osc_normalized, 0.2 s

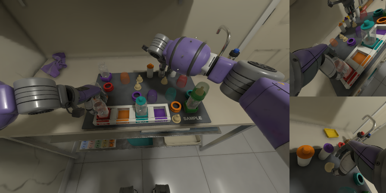R 637 -147 83, 0 0 -100, 65 -76 0, 42, tips 15 18 124, 24 75 125, 6 75 125, -10 40 66. L 417 175 106, 1 0 -100, -94 33 -1, 44, tips 15 -17 124, 24 -75 126, 6 -76 125, -10 -43 55. Base. Head -3 53. Camera 166 -4 489, 61 -3 -80, -5 -100 0

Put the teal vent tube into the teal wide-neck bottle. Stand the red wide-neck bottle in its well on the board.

[0.005, -0.004, -0.039, 0.001, -0.003, -0.006, 0.12, 0.000, 0.000, 0.000, 0.000, 0.000, 0.000, 0.000, 0.000, 0.000, 0.000, 0.000, 0.000, 0.000, 0.000, 0.000, 0.000, 0.000, 0.000, 0.41, 0.000, 0.000, 0.000, 0.000, 0.000, 0.000, 0.000, 0.000, 0.000, 0.000, 0.000, 0.000, 0.000, 0.000, 0.000, 0.000, 0.000]
